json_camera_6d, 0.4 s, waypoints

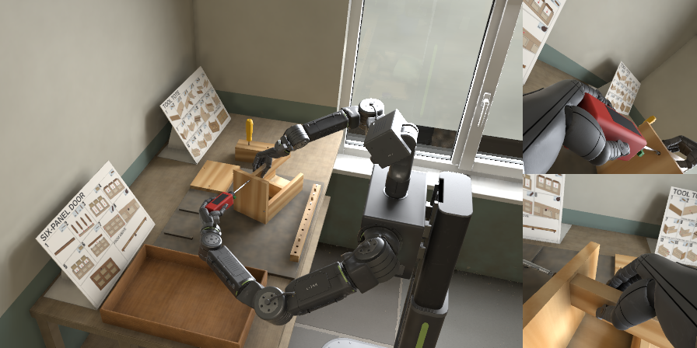R -8 0 1944, -29 94 17, -84 -33 44, 11, tips 12 27 104, 17 51 105, 3 51 105, -11 51 102, -24 50 92. L -142 100 1776, 55 -49 68, 83 33 -44, 35, tips 13 -15 104, 18 -63 105, 3 -62 105, -11 -61 102, -23 -59 92. Base. Camera 2134, 2 -81 -58
{"right": {"position": [-0.008, 0.000, 1.944], "rotation": [-0.467, 0.014, -0.884, -0.836, -0.332, 0.437], "gripper": 0.011, "thumb": [0.012, 0.027, 0.104], "index": [0.017, 0.051, 0.105], "middle": [0.003, 0.051, 0.105], "ring": [-0.011, 0.051, 0.102], "little": [-0.024, 0.050, 0.092]}, "left": {"position": [-0.142, 0.100, 1.776], "rotation": [0.012, -0.809, -0.588, 0.834, 0.332, -0.440], "gripper": 0.035, "thumb": [0.013, -0.015, 0.104], "index": [0.018, -0.063, 0.105], "middle": [0.003, -0.062, 0.105], "ring": [-0.011, -0.061, 0.102], "little": [-0.023, -0.059, 0.092]}, "base": [0.000, 0.000, 0.000]}

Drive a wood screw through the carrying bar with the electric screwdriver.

{"right": {"position": [-0.009, 0.002, 1.941], "rotation": [-0.467, 0.010, -0.884, -0.836, -0.331, 0.438], "gripper": 0.001, "thumb": [0.020, 0.070, 0.077], "index": [0.016, 0.027, 0.093], "middle": [0.004, 0.038, 0.099], "ring": [-0.010, 0.042, 0.098], "little": [-0.022, 0.046, 0.091]}, "left": {"position": [-0.138, 0.097, 1.779], "rotation": [0.008, -0.807, -0.591, 0.831, 0.334, -0.445], "gripper": 0.020, "thumb": [0.018, -0.064, 0.078], "index": [0.017, -0.037, 0.096], "middle": [0.004, -0.042, 0.096], "ring": [-0.011, -0.055, 0.101], "little": [-0.023, -0.059, 0.092]}, "base": [0.000, 0.000, 0.000]}
